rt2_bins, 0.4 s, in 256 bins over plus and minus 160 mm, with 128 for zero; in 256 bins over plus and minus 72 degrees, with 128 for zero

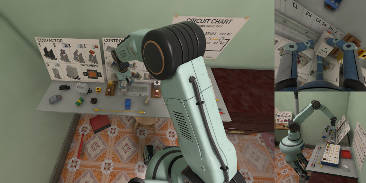R 458 315 61, 0 0 -100, 3 100 0, 45, tips 0 -28 146, 28 13 146, -29 14 146. Base. Camera 38 213 673, 51 2 -86, 4 -100 0

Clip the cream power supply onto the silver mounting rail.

0 128 128 121 128 128 128 202 128 128 128 128 128 128 128 128 128 128 128 128
